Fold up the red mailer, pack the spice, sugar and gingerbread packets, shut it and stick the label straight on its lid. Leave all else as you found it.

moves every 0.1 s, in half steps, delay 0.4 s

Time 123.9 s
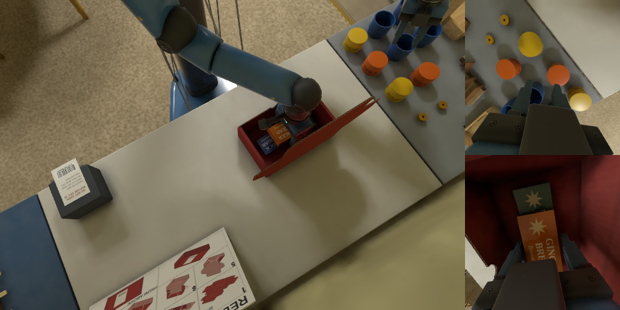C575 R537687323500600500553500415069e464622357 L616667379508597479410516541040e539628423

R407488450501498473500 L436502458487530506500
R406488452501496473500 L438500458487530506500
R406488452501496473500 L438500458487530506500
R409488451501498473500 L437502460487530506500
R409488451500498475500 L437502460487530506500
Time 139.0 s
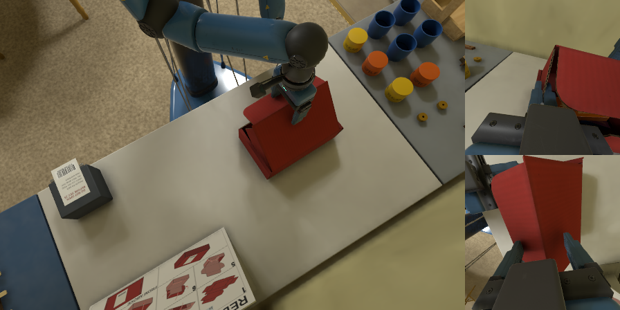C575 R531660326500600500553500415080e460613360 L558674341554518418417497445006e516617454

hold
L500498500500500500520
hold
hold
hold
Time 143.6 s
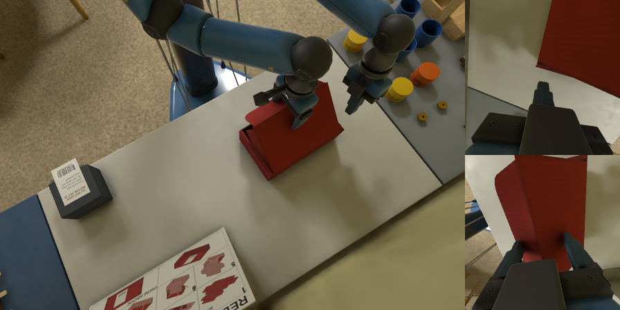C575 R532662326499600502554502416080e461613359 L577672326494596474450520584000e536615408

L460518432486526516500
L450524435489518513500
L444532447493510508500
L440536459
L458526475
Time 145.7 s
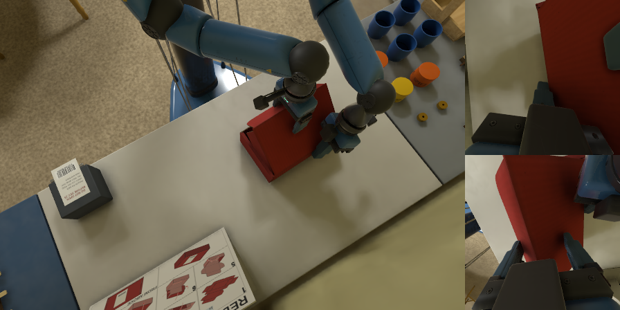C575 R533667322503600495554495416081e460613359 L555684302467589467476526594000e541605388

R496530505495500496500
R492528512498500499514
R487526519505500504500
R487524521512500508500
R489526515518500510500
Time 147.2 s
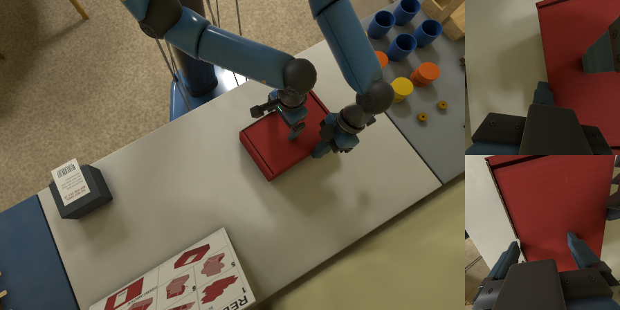C575 R531681325501600498553498415094e459613360 L555685302467589468476525594000e541605388

R461450496470500482500 L518462527499466502500
R460452493471500480460 L517466531499462502500
R462454494470500482460 L516470533501462503500
R465456492470500482473 L517472531501464503500
R465456490470500482500 L520472530499464502500
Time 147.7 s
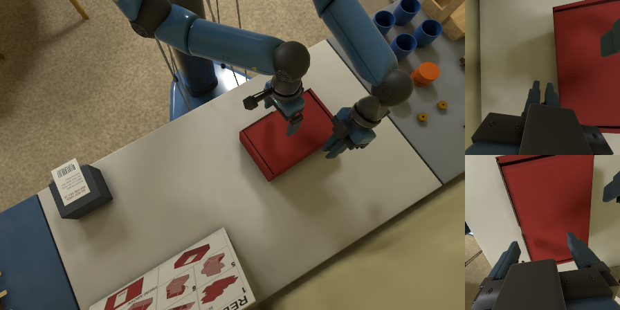C575 R526668324509599485554483417079e446618367 L562674302471588463463525589028e540609395

R463454490468500481500 L520472530499462502500
R463454492468500481500 L518472534499462502500
R464456494472500482500 L516470533499464502500
R477472499483500488500 L516470533499464502500
R492490499493500496500 L518472534501462503500
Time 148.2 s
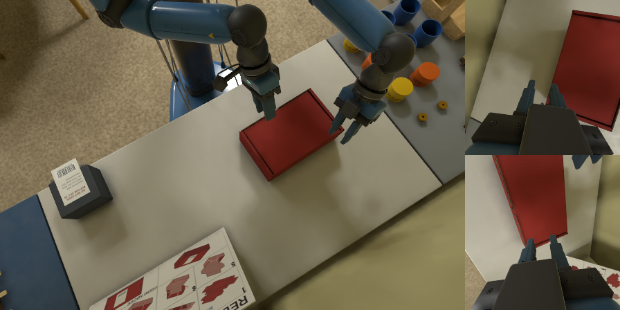C575 R515654322528586456547448428030e425620375 L567664312486588454430524567030e534615408

L521474532501462503500
L521472532499464502500
L521472532499464502500
L516474533502466501500
L508482520502478501500
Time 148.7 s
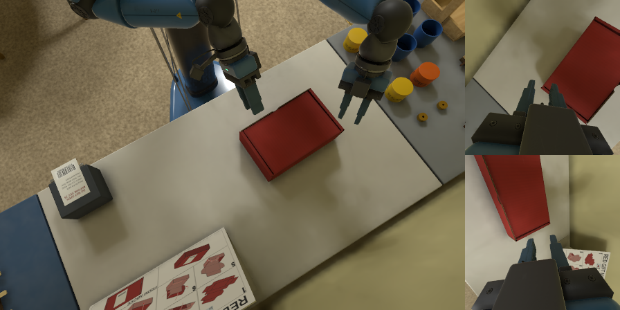C575 R510648321535576445541435436030e415619379 L572656322502588452410523538030e529618417

L502494507
hold
hold
hold
hold
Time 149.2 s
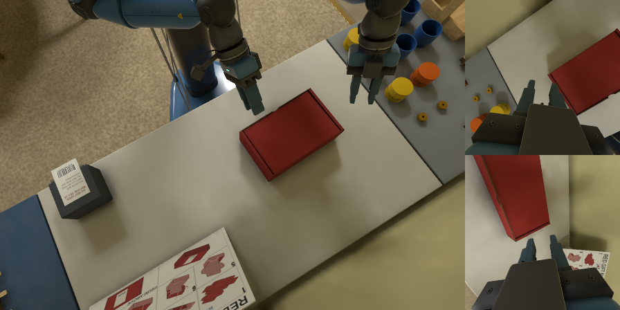C575 R510648321535576445541435436030e415619379 L576651328512588454404521515030e527619421

R499498502
R499498504
hold
hold
hold
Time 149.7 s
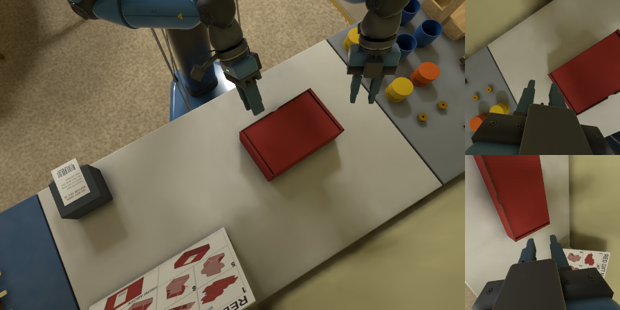C575 R510648321535576445541435436030e415619379 L576651328512588454404521516030e527619421

B496501495
B484501482
B468502465
B456504451
B451505444
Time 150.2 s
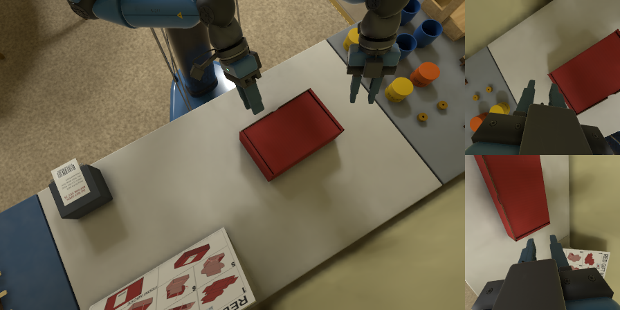C575 R509648321535576445541435436030e415619380 L575651328512588454404521516030e527619421

B452505445
B460504454
B474503469
hold
hold
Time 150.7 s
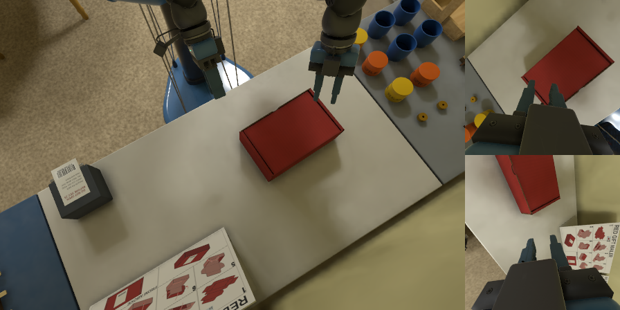C575 R480648336525576440529435430030e399619410 L546650331504588452408522533030e516619430

hold
L497502495500500500500
L494494506
hold
hold
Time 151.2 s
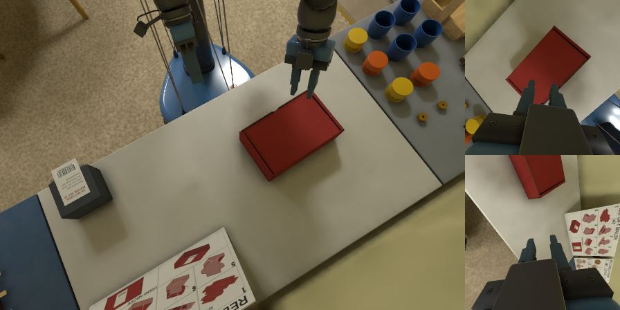C575 R475648340521576439525435428030e395619419 L540652331501588453410521538030e514619433

hold
hold
hold
R498502499 L498502499
R497510503e500512500 L497508503e500512500
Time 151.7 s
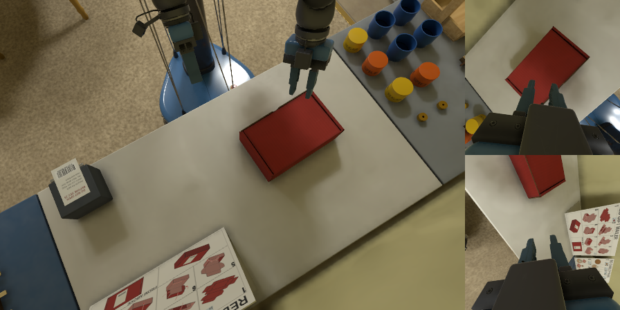C575 R473648341521576438525435428030e395619419 L539650332501588452410522538030e513619433

R499524504e500528500 L499524504e500528500
R499540502e500538500 L501540503e500538500
R503550499e497540501 L503550499e499540502
R501548498e500540500 L501548498e499540502
R501542498e500540500 L501542498e500540500
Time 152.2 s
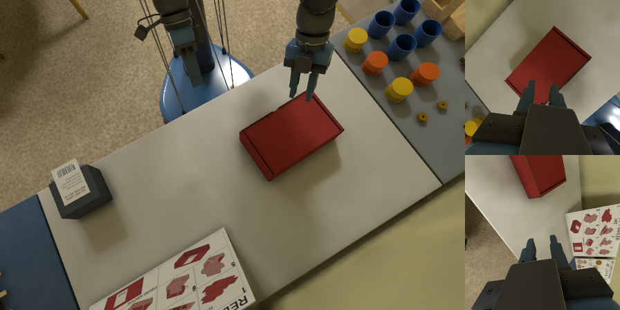C575 R474652341521576439525435428030e395622419 L539655332501588452410522538030e514622433

R500534500e500540500 L500534500e501540498
R499520502e503536499 L499520502e501534496
hold
L500498500
hold
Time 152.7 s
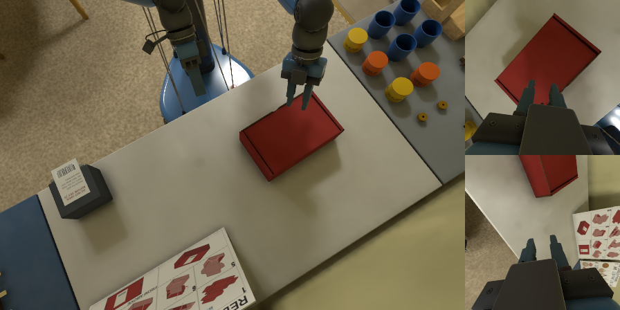C575 R474664340521576439525435428030e395633419 L539667331501588452410521538030e513633433

hold
hold
hold
R497498495498502499500
R497496484497504497500
R496494473494506494500
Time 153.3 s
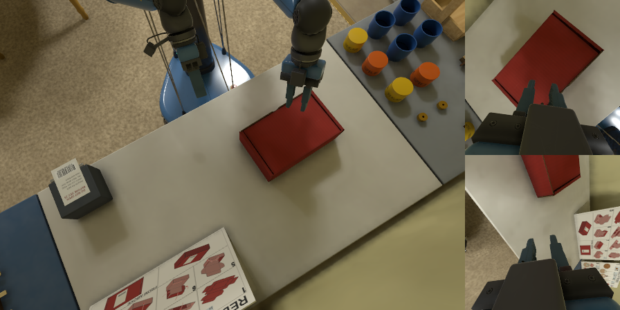C575 R474664341521576439525435428030e395635419 L539667332501588452410522538030e514635433

R494494462490508492500
R489492450488510492500
R484486442484512490500
R478482434483512488500
R472480425479514487500
R464476418475516487500
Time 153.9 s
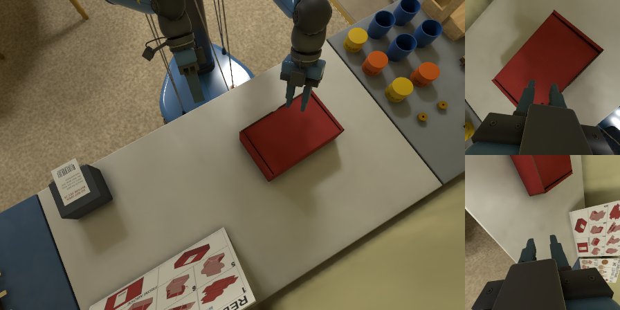C575 R472663333521571433518430431030e397635419 L539667332501588452410522538030e514635433

R456474416475516487500
R447470413473516487500
R439468412468514487500
R431464416468514489500
R421462421468514489500
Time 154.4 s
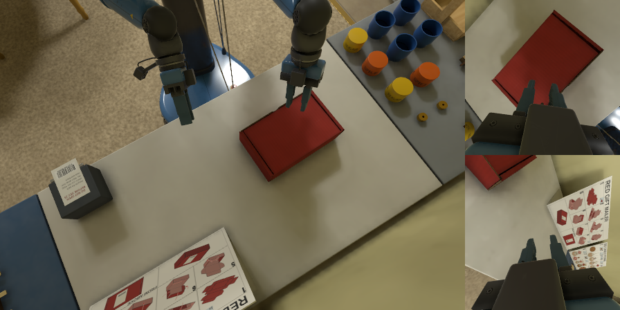C575 R464657310518552417499416446030e400636419 L539667332501588452410522538030e514635433

R415462427467512491500
R408460433466510495500
R404460440465508497500
R402462452466504501500
R403464463468502506500
